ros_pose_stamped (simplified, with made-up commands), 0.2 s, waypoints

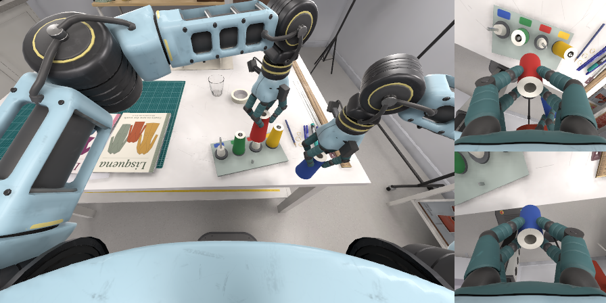R 334 -250 195, 0 0 -100, -9 -100 0, 16, tips 19 -16 131, 19 17 131, -19 18 130, -19 -18 130. L 443 -105 240, 0 0 -100, 49 -87 0, 19, tips 18 17 130, 19 -18 130, -19 -18 129, -19 18 130. Base. Head 0 57. Camera 123 -4 557, 54 0 -84, 0 -100 0
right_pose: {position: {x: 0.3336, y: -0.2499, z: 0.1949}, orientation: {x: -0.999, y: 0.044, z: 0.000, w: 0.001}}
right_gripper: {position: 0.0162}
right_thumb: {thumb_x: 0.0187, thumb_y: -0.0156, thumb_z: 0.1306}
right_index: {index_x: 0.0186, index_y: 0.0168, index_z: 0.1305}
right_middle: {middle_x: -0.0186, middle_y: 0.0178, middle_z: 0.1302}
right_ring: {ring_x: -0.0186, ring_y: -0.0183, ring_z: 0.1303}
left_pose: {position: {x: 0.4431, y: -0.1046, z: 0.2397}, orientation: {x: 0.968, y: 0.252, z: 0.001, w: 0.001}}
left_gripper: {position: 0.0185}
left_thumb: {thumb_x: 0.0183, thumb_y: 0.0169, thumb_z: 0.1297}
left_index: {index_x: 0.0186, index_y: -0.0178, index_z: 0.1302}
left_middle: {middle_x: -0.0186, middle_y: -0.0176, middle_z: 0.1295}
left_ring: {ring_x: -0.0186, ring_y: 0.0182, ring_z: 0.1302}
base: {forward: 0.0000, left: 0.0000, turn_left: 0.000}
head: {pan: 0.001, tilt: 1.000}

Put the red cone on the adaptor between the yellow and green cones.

right_pose: {position: {x: 0.3342, y: -0.2496, z: 0.1951}, orientation: {x: -0.999, y: 0.044, z: 0.000, w: 0.000}}
right_gripper: {position: 0.0016}
right_thumb: {thumb_x: 0.0188, thumb_y: -0.0082, thumb_z: 0.1276}
right_index: {index_x: 0.0206, index_y: 0.0008, index_z: 0.1245}
right_middle: {middle_x: -0.0166, middle_y: 0.0037, middle_z: 0.1252}
right_ring: {ring_x: -0.0166, ring_y: -0.0003, ring_z: 0.1233}
left_pose: {position: {x: 0.4438, y: -0.1042, z: 0.2397}, orientation: {x: 0.968, y: 0.252, z: 0.001, w: 0.001}}
left_gripper: {position: 0.0033}
left_thumb: {thumb_x: 0.0181, thumb_y: 0.0119, thumb_z: 0.1279}
left_index: {index_x: 0.0216, index_y: -0.0058, index_z: 0.1262}
left_middle: {middle_x: -0.0156, middle_y: -0.0056, middle_z: 0.1255}
left_ring: {ring_x: -0.0156, ring_y: 0.0032, ring_z: 0.1242}
base: {forward: 0.0018, left: -0.0082, turn_left: 0.004}
